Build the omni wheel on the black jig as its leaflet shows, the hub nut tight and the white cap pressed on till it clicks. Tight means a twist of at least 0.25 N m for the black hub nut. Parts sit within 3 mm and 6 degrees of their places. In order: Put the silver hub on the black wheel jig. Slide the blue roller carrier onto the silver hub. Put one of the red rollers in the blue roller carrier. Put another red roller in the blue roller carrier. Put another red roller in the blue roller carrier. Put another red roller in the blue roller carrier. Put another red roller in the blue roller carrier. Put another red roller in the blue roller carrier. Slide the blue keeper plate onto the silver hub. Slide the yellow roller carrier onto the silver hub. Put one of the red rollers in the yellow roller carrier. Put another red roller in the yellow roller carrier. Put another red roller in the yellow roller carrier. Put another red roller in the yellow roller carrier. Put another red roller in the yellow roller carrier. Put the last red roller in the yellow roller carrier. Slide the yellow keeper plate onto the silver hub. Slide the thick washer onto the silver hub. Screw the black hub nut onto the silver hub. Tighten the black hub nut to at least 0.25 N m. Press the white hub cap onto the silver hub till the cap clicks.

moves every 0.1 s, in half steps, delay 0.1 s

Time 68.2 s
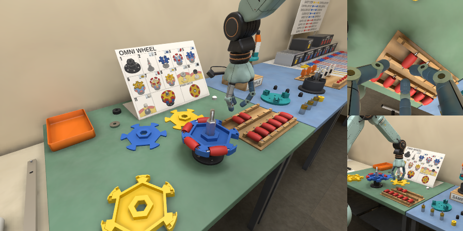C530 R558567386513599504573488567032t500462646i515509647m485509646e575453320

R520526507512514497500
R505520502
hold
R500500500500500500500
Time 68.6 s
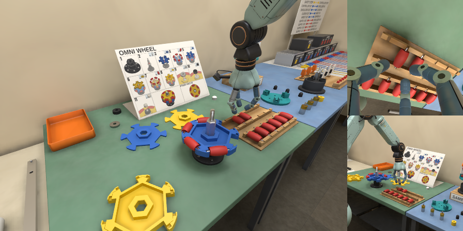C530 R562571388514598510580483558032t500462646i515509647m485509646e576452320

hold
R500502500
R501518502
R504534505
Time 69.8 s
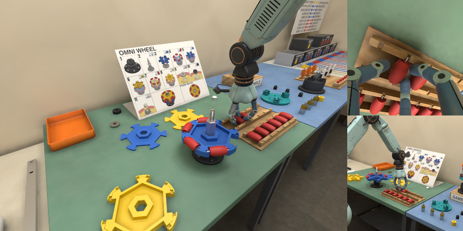C530 R564585389514598510580483558032t500462646i515509647m485509646e573458328

R500500500500500500500
Rt500502501i498499500m502499500
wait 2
Rt500502501i498499500m502499500
Rt500502501i498499500m502499500
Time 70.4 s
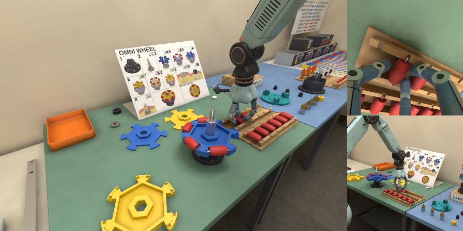C530 R564585389514599510580483557028t500464647i513508647m487508646e574458328

Rt500503500i498498499
Rt500504500i498498499m502499500
Rt500504500m502499500
Rt500504500i498498500
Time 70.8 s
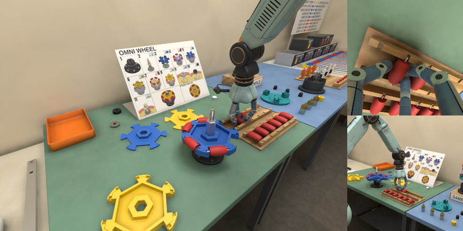C530 R564585389514599510580483557024t500468648i512507647m488507647e574458328

Rt500504500m502498500
Rt500505500m501498500
Rt500506499i497498499m501497500
Rt500507498m502496499
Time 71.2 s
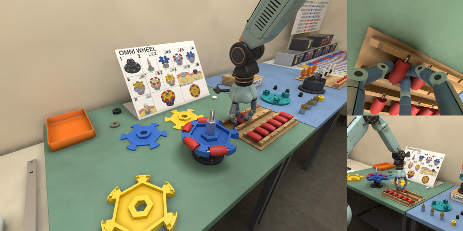C530 R564585389514599510580483557022t500469649i511507648m489507647e574458328

R502498499t500507498
R502484499t500507498i499497499
R499466498
R492448490496500506500
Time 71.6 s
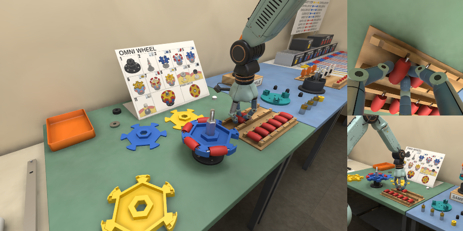C530 R564582389514599510580483557021t500470648i511507648m489507648e574458327

R481440475491500515500
R464440450481500527500
R448450426473500539500
R438452415469502547500
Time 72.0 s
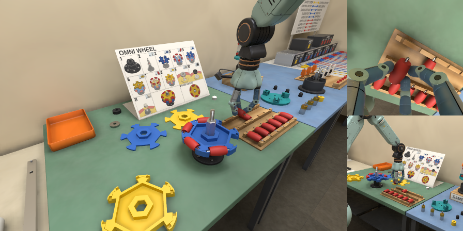C530 R558570380499600500581500558021t500470648i511507648m489507648e578451319

R440458416469502545500
R447474429472500542500
R461498447479500532500
R479520470486500519500
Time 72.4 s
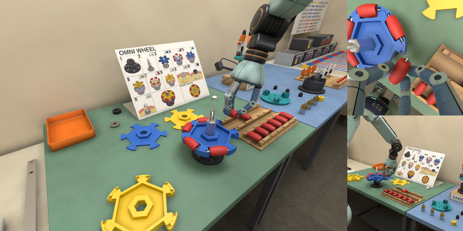C530 R545563363470593481576536554021t500471648i511507648m489507648e581447313

R494530490
R499522498
hold
hold
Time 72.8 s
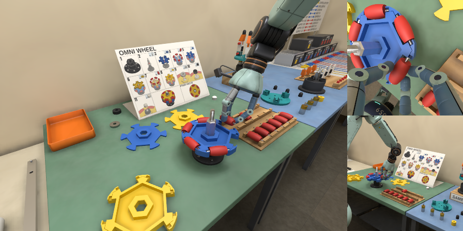C530 R543567361465591477574542553021t500471648i511507648m489507648e580449316

hold
R499502498497500499500
R497506499496498500500
R497510499
R500512500
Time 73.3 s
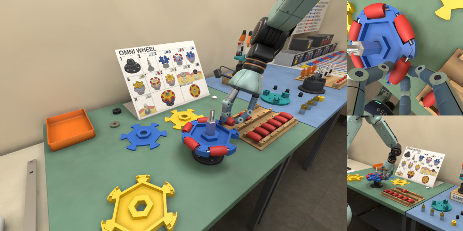C530 R543568360465590475574543552021t500471648i511507648m489507648e580449317

R500514500
R500514500
R500512500
R500510500
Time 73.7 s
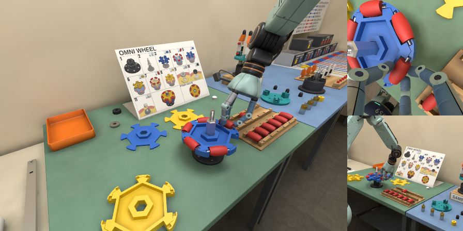C530 R543571360465590475573543552021t500471648i511507648m489507648e579451319

hold
hold
hold
Rt500498499i502501500m498501500
hold
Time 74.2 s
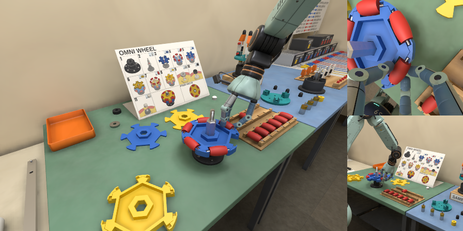C530 R543572360465590475573543553021t500471648i511507648m489507648e579451320

Rt500498499
Rt500497499m498501500
Rt500495500m499500500
Rt500494501
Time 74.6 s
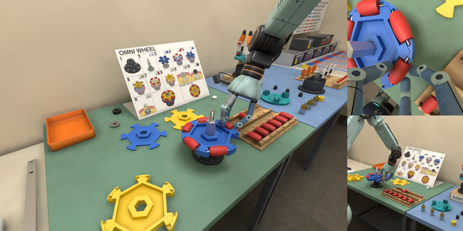C530 R543572360465590475573543552026t500468647i513508648m487508648e579451320

R500502500t500494501m501499500
hold
Rt500497500
hold
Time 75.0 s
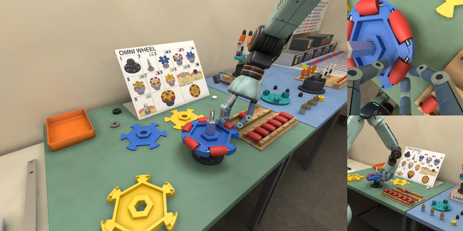C530 R543572360465590475573543553031t500461648i513508648m487508648e579451320

hold
hold
R506490504
R512476508
R512454508t500501500
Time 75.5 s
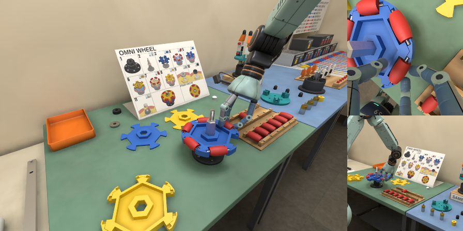C530 R543572361465590475573543552032t500459648i513508648m487508648e579451320

R506434504t500502500i501500500m498501500
R503420501t500502499i502500500
R501414502t500502499
R500432500i502501500m498501500
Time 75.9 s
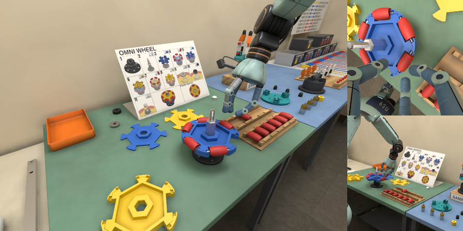C530 R545558362465590475574543553032t500461648i513508648m486508648e582446312

R498454501i502501500
R498478501
R500494500m499500499
Ri500500499
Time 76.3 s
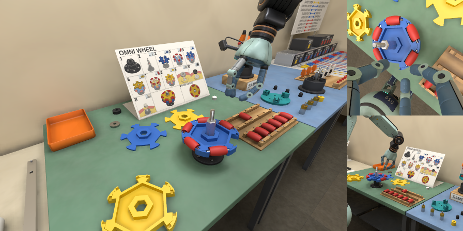C530 R545547362465590475574543552034t500462647i516509648m485509648e584443307

R500500500m500499499
Rt500501500
B499503500
B498508500
B498514500
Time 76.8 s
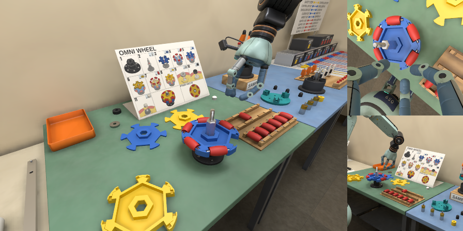C530 R545548361465590475574543552033t500462647i515509647m484509647e584443307

B497520500
B496525500
B495529500
B494532500
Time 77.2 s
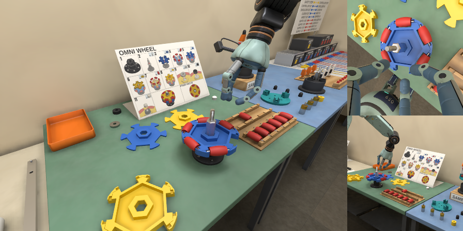C530 R539547352465590475574543552033t500463647i515509647m484509647e577443297

B494534500
B494535500
B494535500
B494534500
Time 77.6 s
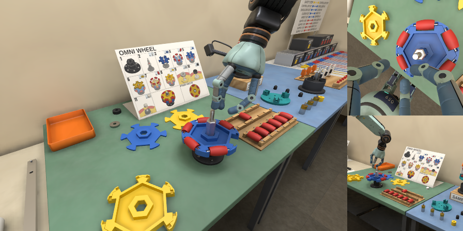C530 R531547341465590475574543552033t500463647i515509647m484509647e571443288

B494534500
B495530500
B495526500
B496522500
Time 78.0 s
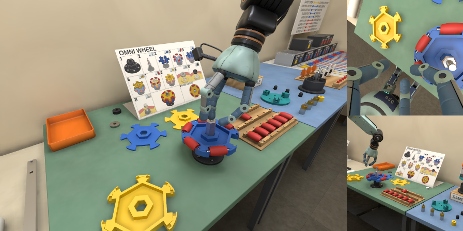C530 R522547329466590475574543553033t500463647i515509647m484509647e562443276

B497518500
B498512499
B499506499
hold
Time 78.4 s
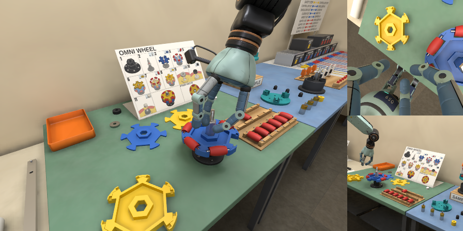C530 R519547323465590475574543552033t500463647i515509647m484509647e558443269

hold
hold
hold
R503500501
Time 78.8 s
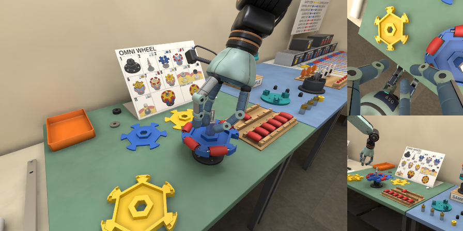C530 R519547324465590475574543552033t500463647i515509647m484509647e558443269

R513502512501500497500
R528506525504500494500
R550510542509500490500
R568512556511500485500
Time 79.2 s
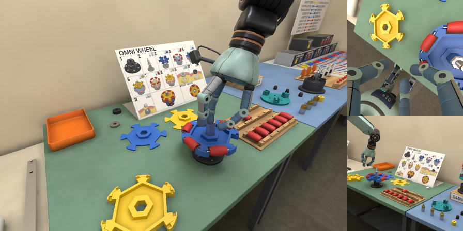C530 R523548328468592477575539553033t500463647i515509647m484509647e558444270

R580514569512500482500
R585516578515500479500
R586518584515500479500
R582518590515500479500
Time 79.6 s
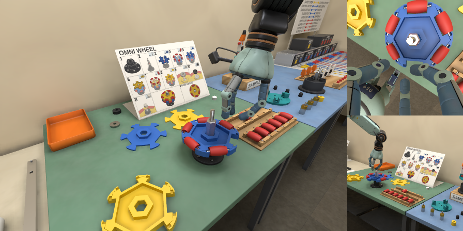C530 R541551343480597486579524556033t500463647i515509647m484508647e560446276

R576518597515500479500
R569518600517500478500
R561518603517498478500
R554518606517498478500
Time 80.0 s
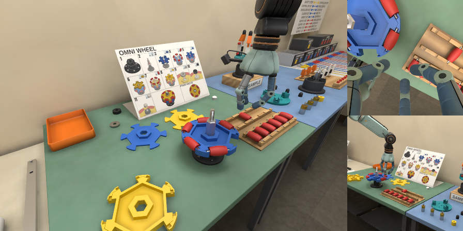C530 R557555365495600496581506558033t500463647i515509647m484508647e562453288

R549520610515500479500
R546524609515500479500
R538542588515500483500
R526560565512500487500
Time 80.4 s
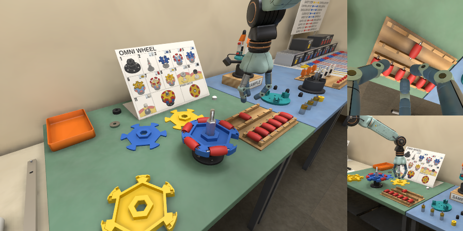C530 R569562389511599507580487558033t500463647i515509647m484508647e564467304

R514556533
R503542512
R499524503
hold
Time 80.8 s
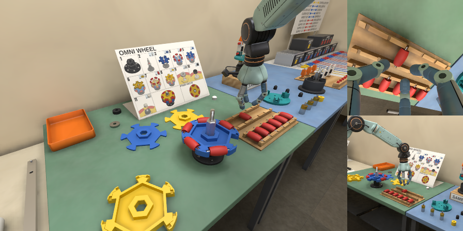C530 R571571394514599509580483558033t500463647i515509647m484508647e564472309

hold
hold
R503518501
R505536502
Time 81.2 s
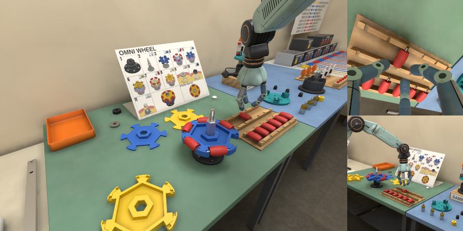C530 R571571394514599510580483558033t500463647i515509647m484508647e563473309

R508548503
R508550503502500499500
R506542504
R503530503
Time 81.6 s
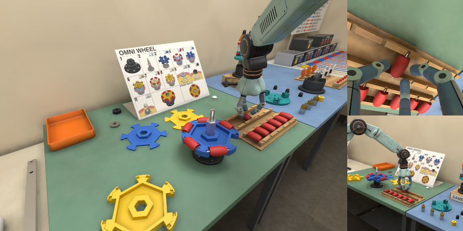C530 R572582395514598510580482557033t500463647i515509647m484508647e564477312

R503516501
hold
R500500500
hold
Rt500503500i498499500m502499500
Rt500502501
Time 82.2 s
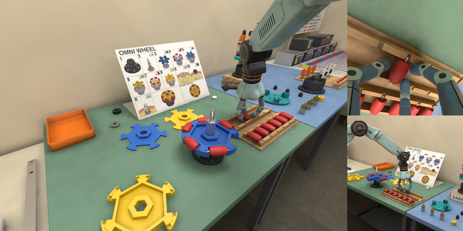C530 R573584395514598511580482557032t500463647i515509647m485508646e564479314

Rt500502501
Rt500502501i498499500m502499500
Rt500504500
Rt500504500i498499500m502499500
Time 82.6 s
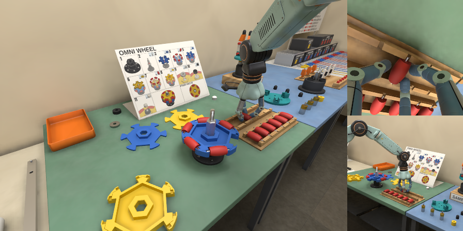C530 R573584395514598511580482557028t500465648i514508647m487507647e564479314

Rt500504500i498499500m502499500
Rt500504500i498499500
Rt500505499
Rt500506498i498498499m502499500
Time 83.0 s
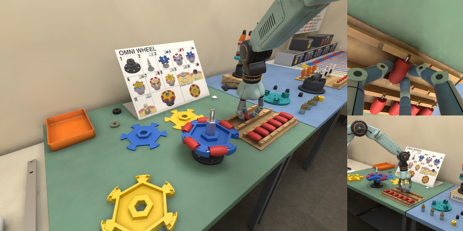C530 R573584395514598511580482557024t500469648i512507647m488507647e564479314

Rt500507498i498497499
Rt500507498i498496499m502498500
Rm502496499
R501498502t500507498i498495498m503495498
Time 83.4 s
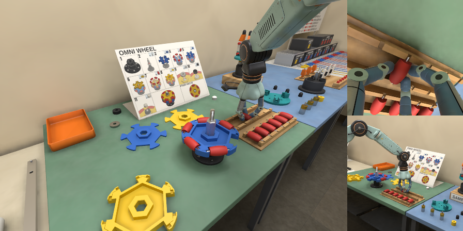C530 R573584395514598511580482557022t500471648i512508648m488508648e564479314

R501482502
R500464500
R497440493501504502500
R492428480500510506500
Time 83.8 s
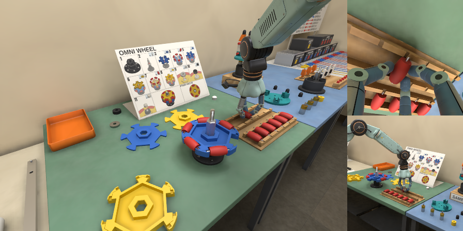C530 R573581395514598511580482557022t500471648i512507647m488507648e564477313

R476440445503528518500
R459462411508546529500
R451472390506556536500
R450476387502558538500
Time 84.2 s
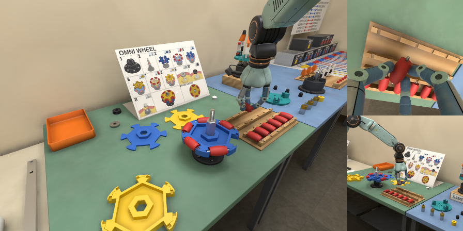C530 R567569384504599512591491540022t500471648i512507647m489507648e564463301

R449478391499558539500
R449480391494556539500
R450480388492556540500
R453482394490552539500
